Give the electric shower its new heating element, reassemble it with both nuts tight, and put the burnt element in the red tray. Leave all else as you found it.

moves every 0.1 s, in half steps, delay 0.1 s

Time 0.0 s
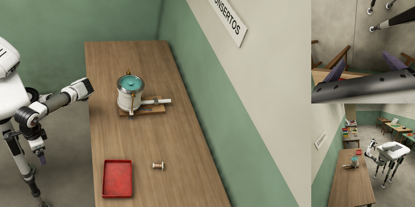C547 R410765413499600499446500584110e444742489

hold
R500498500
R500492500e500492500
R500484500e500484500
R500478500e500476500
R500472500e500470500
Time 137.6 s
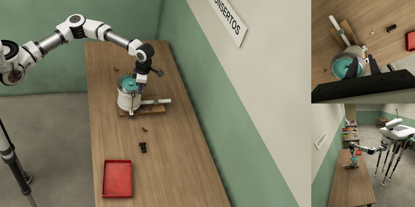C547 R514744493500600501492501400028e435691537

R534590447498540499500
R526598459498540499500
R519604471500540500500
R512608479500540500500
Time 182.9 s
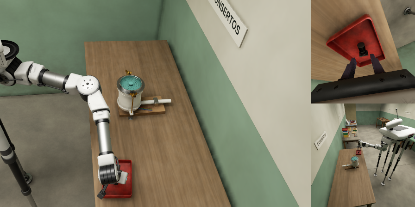C547 R493784402510590543402500522042e459708459

R498428493469500508540
R498440493476500506540
R500464494485500503531
R500486497493500502500
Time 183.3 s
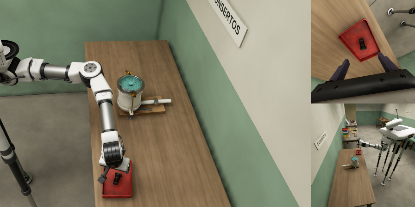C547 R493767400506597522402501522099e460700473

R500498500
hold
hold
hold
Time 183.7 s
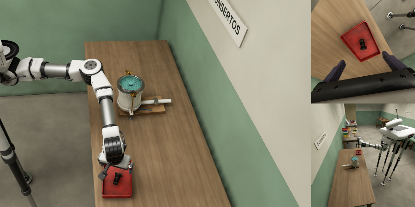C547 R493766400505598520402500522110e460700473

hold
hold
hold
hold
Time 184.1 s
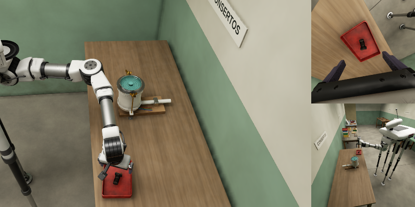C547 R493766400505598521402500522110e460700473

hold
hold
hold
hold
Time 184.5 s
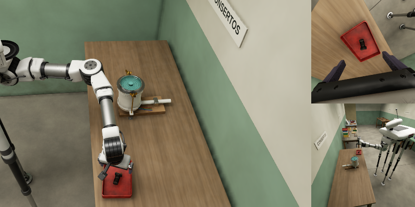C547 R493766400505598521402500522110e460700473

done
